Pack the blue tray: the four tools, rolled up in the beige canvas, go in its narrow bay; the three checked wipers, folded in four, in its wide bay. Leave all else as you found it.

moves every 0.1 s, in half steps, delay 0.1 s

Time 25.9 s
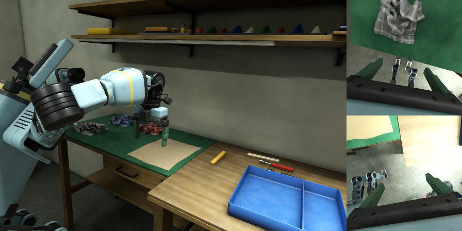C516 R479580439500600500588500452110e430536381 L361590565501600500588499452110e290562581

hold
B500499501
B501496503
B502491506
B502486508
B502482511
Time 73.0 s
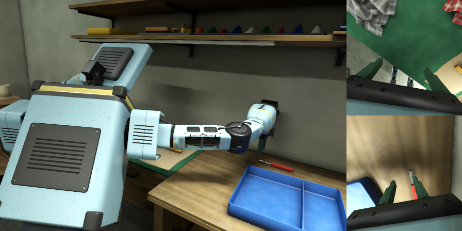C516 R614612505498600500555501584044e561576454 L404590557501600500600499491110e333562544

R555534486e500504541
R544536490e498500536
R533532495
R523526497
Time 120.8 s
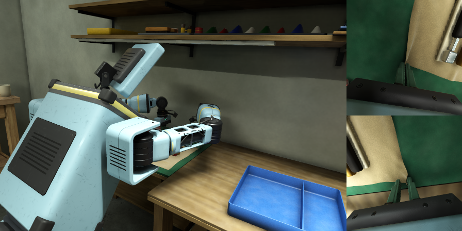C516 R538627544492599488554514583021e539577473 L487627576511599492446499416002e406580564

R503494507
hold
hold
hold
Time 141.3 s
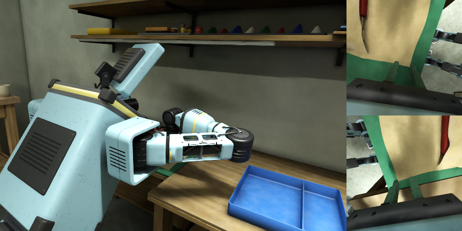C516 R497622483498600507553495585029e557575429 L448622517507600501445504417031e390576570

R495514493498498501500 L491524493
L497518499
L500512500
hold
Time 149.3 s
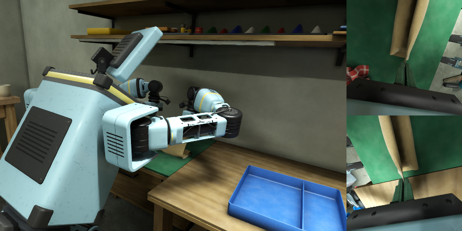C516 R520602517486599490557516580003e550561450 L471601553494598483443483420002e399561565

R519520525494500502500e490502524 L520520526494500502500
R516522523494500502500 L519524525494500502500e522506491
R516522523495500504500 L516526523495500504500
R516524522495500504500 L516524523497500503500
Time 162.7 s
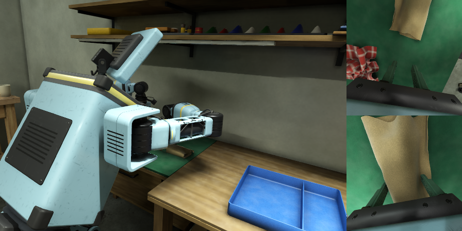C516 R496628534500600501556499583086e539569470 L454605566504600497442500419039e375562571

hold
hold
hold
R500500500500500500492
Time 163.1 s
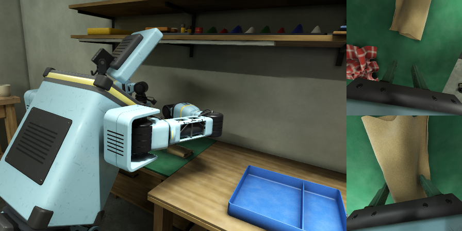C516 R496628534500600501556499583078e539569470 L454605566504600497442500419039e375562571

hold
hold
hold
R499500498500500500492
hold
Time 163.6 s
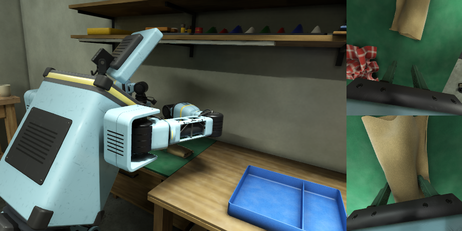C516 R496628534500600501556499583064e539569469 L454605566504600497442500419039e375562571

hold
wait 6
R500500500498500501495
hold
hold
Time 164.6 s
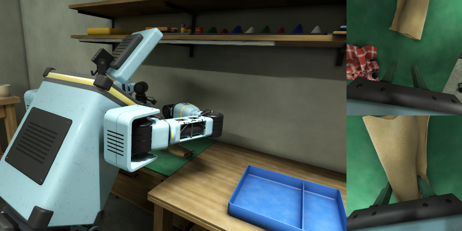C516 R496628534500600500556500583062e539569470 L454605566504600497442500419039e375562571

hold
R500500500500500500493
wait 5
R499484498
R499468498
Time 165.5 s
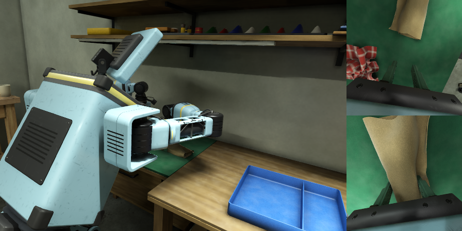C516 R496627534500600500556500583061e539569469 L454605566504600497442500419039e375562571

R502460499
R504458498
R508458494
R515460489e508474488
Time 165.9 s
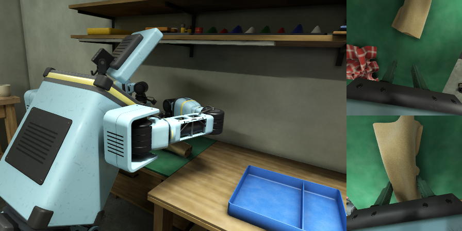C516 R497618533500600500556500583055e540565469 L454605566504600497442500419039e375562571

R520466485
R522470484
R517478489
R507488495
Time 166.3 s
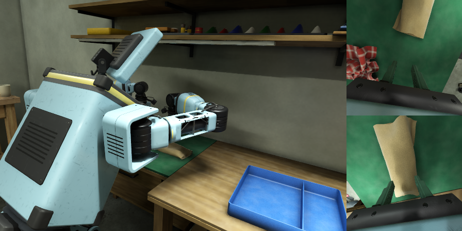C516 R501612530500600500556500583055e542561465 L454605566504600497442500419039e375562571

hold
hold
R493510503500502500522
R488520507500502500540
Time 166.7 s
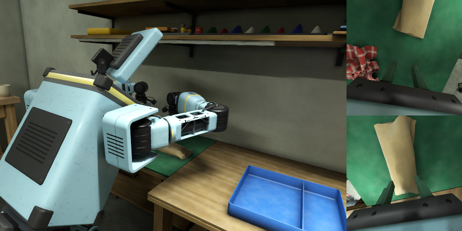C516 R500612530500600500557500582057e542561465 L454605566504600497442500419039e375562571

R484526509500502500540
R484526509500504500539
R488526507
R492528506500502500500
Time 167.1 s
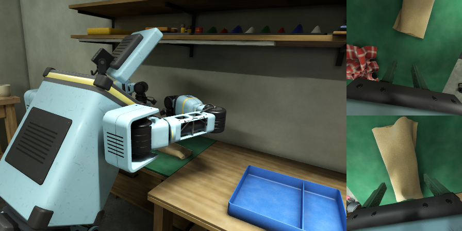C516 R497618532500600500558500581110e540564468 L454605566504600497442500419039e375562571

R497530503
R498532501
R500532500
R500530500
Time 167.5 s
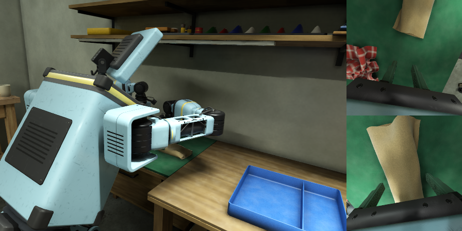C516 R497625532500600500559500581110e540568468 L454605566504600497442500419039e375562571

R500526500
R500520500
R500512500
hold
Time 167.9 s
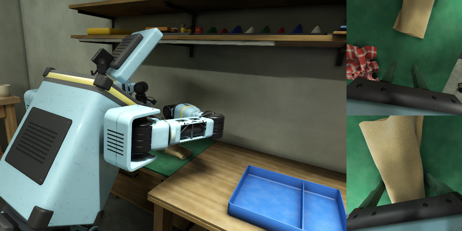C516 R497629533500600500559500581110e540570468 L454605566504600497442500419039e375562571

hold
hold
R500498500500500500490
hold
hold
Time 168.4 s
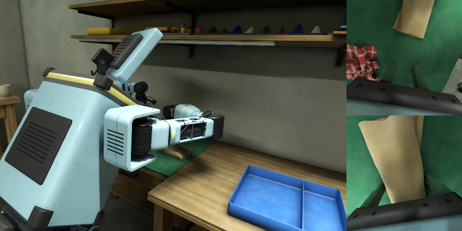C516 R497629533500600500559500581100e540570468 L454605566504600497442500419039e375562571

hold
R500500500500500500490
hold
hold
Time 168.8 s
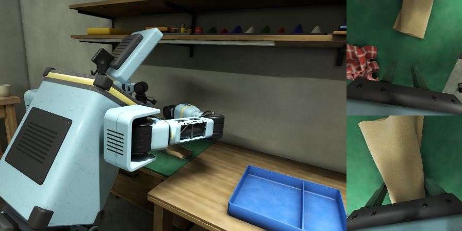C516 R497629533500600500559500581090e540570468 L454605566504600497442500419039e375562571

hold
R500502500500500500490
hold
hold
hold
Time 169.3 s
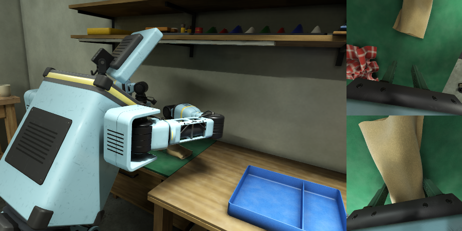C516 R497629533500600500559500581081e540570468 L454605566504600497442500419039e375562571

R502500499500500500490
hold
R500500500498500501497
hold
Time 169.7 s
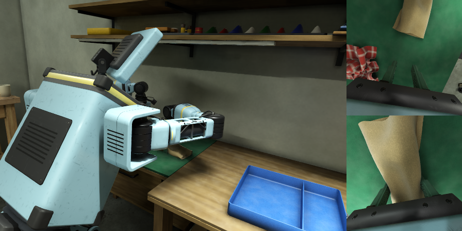C516 R497629533500600500559500581069e540570468 L454605566504600497442500419039e375562571

R500502500500500500491
hold
R499502498
hold
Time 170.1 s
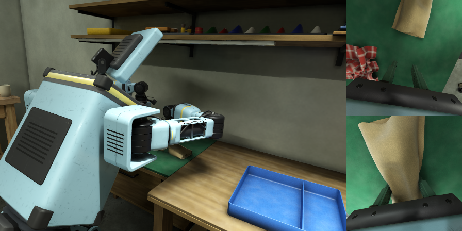C516 R497629533500600500559500581063e540570468 L454605566504600497442500419039e375562571

R499502498498500501490
R499502498498500501490
R500502500500500500490
Re499492503
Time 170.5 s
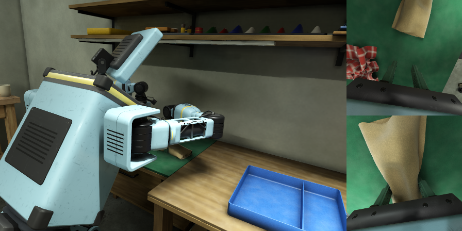C516 R497629532500600500559500581061e540570468 L454605566504600497442500419039e375562571

R500502500500500500490
hold
hold
R501500502498500501500
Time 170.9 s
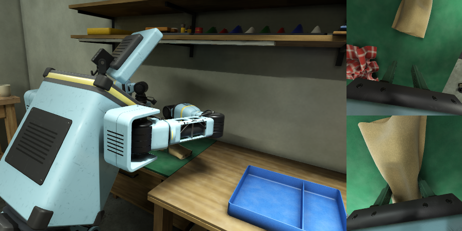C516 R497629532500600501559499581061e540569468 L454605566504600497442500419039e376562571

hold
hold
R500502500
hold
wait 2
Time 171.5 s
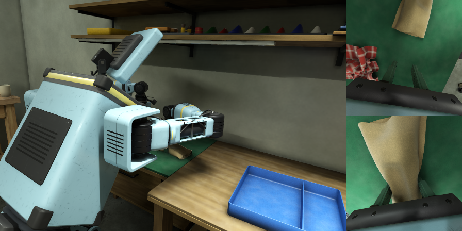C516 R497629532500600500559500581061e540569468 L454605566504600497442500419039e376562571

hold
hold
hold
hold
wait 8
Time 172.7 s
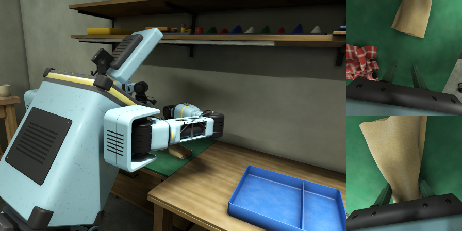C516 R497629532500600500559500581061e540569468 L454605566504600497442500419039e376562571

hold
hold
hold
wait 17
R501496502
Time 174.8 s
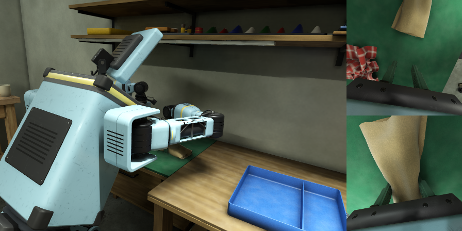C516 R497629532500600500559500581060e540569468 L454605566504600497442500419039e376562571

R501490502
R500488500
R500486500
R500486500
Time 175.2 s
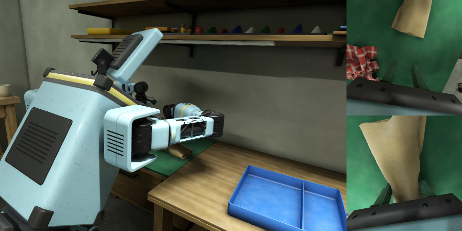C516 R497627532500600500559500581060e540568469 L454605566504600497442500419039e376562571

R500486500
R500490500
R500494500
hold
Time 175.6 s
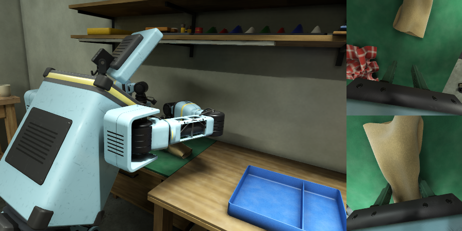C516 R497625532500600500559500581060e540568468 L454605566504600497442500419039e376562571

hold
hold
hold
hold
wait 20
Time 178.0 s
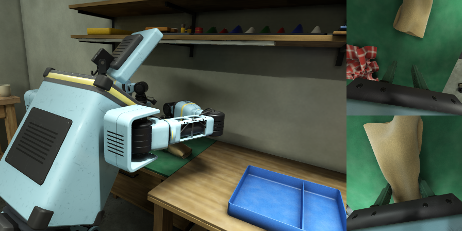C516 R497625532500600500559500581060e540568468 L454605566504600497442500419039e376562571

hold
hold
hold
hold
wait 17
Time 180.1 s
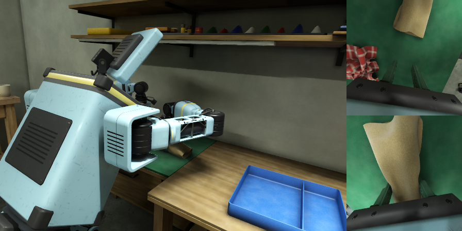C516 R497625532500600500559500581060e540568468 L454605566504600497442500419039e376562571

hold
hold
hold
hold
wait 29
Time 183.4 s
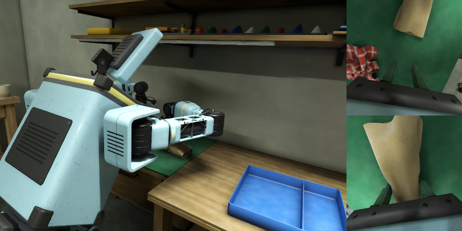C516 R497625532500600500559500581060e540568468 L454605566504600497442500419039e376562571

hold
hold
R500500500502500499490
R500500500500500500490
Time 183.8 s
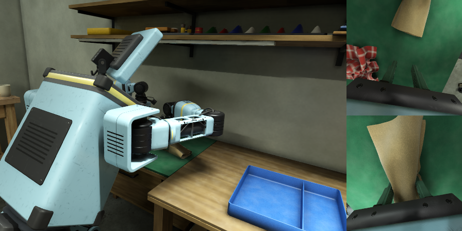C516 R497625532500600500559500581043e540568468 L454605566504600497442500419039e375562571

R501500502500500500490
R501502502500500500490
R503504501500500500490
R503504501500500500490
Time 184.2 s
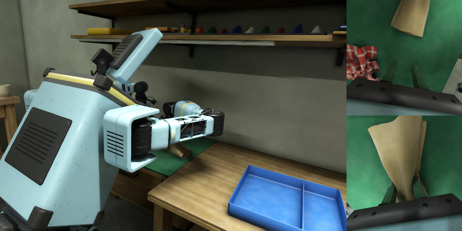C516 R497625532500600500559500581036e540567468 L454605566504600497442500419039e375562571

R502504499500500500490
hold
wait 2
R501504502
hold
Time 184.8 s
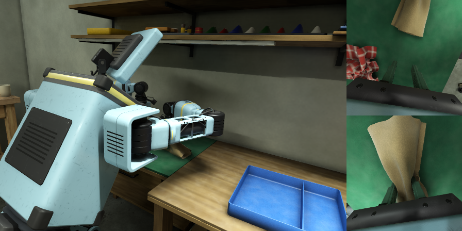C516 R497625532500600500559500581035e540567468 L454605566504600497442500419039e376562571

hold
hold
hold
hold
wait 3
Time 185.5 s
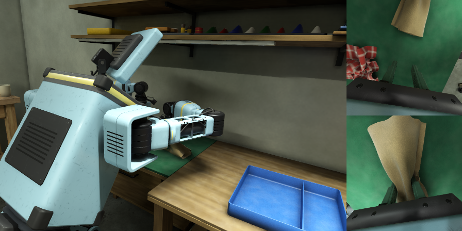C516 R497625532500600500559500581035e540567468 L454605566504600497442500419039e376562571

hold
hold
hold
hold
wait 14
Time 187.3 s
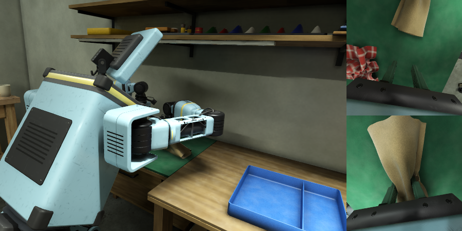C516 R497625532500600500559500581035e540567468 L454605566504600497442500419039e376562571

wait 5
R501496502
R501490502
R500484500
R499482498
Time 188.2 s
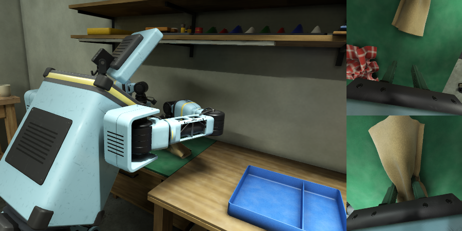C516 R497623533500600500559500581035e540567468 L454605566504600497442500419039e376562571

R500482500
R500482500
hold
hold
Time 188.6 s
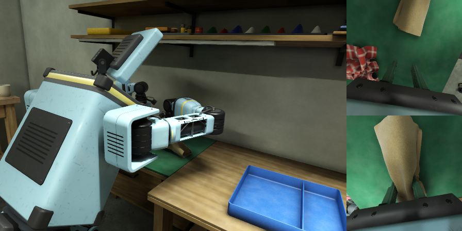C516 R497620532500600500559500581035e540565468 L454605566504600497442500419039e376562571

R500498500
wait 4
R500500500
R500504500
R500506500
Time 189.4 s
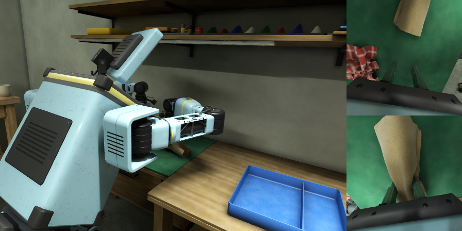C516 R497620532500600500559500581035e540566468 L454605566504600497442500419039e376562571

R500506500
R500508500
R500508500
R500506500
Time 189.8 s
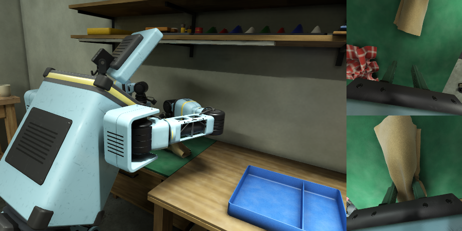C516 R497622533500600500559500581035e540567468 L454605566504600497442500419039e376562571

R500506500
R500508500
R500508500
R500508500
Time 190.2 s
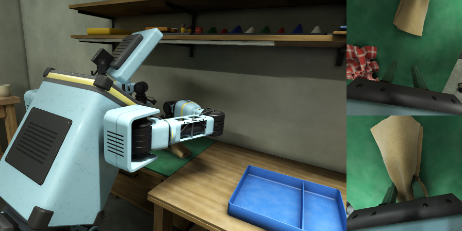C516 R497624532500600500559500581035e540568468 L454605566504600497442500419039e376562571

R500508500
R500498500
hold
hold
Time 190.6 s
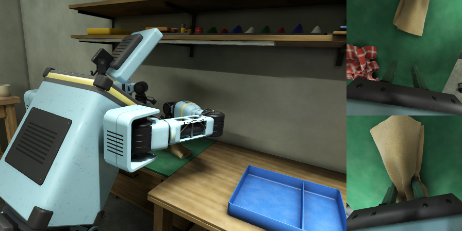C516 R497624532500600500558500581035e540568468 L454605566504600497442500419039e375562571

hold
hold
hold
R500500500
R500502500500500500508
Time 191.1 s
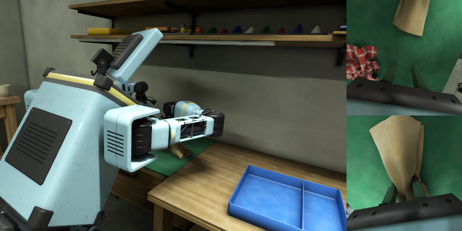C516 R497625532500600500559500581035e540568468 L454605566504600497442500419039e376562571

hold
R500504500500500500515
hold
R500502500500500500489
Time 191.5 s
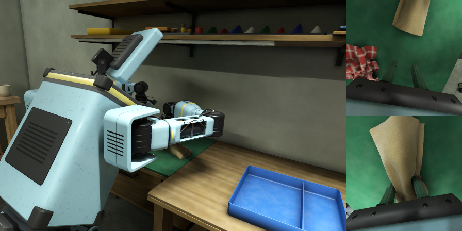C516 R497625533500600500559500581050e540568468 L454605566504600497442500419039e376562571

hold
hold
R500500500500500500497
hold
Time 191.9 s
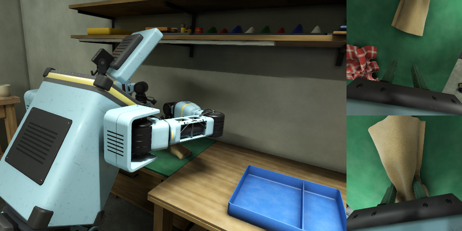C516 R497625532500600500559500581038e540568468 L454605566504600497442500419039e376562571

hold
R500500500500500500505
hold
hold
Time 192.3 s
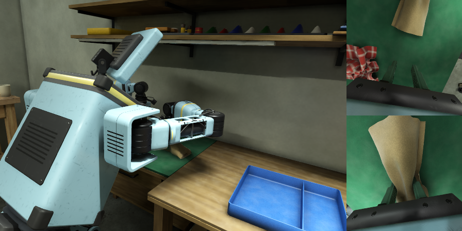C516 R497625532500600500558500581043e540568468 L454605566504600497442500419039e376562571

hold
R500500500500500500507
hold
R500500500500500500510
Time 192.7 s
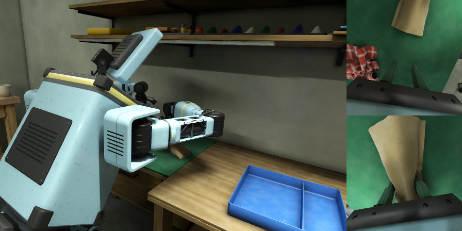C516 R497625533500600500558500581050e540568468 L454605566504600497442500419039e376562571

hold
R500500500500500500512
hold
hold
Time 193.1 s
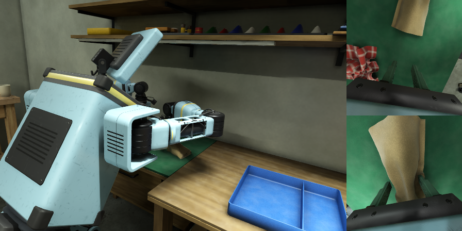C516 R497625533500600500558500581072e540568468 L454605566504600497442500419039e376562571

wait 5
R500484500
R500466500500500500503
R504456498
R508456499500500500497
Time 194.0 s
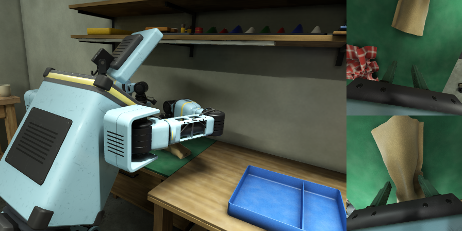C516 R497620532500600500558500581075e540566468 L454605566504600497442500419039e376562571

R518460497500500500495
R530468494500500500494
R540478492
R544484490500498500493
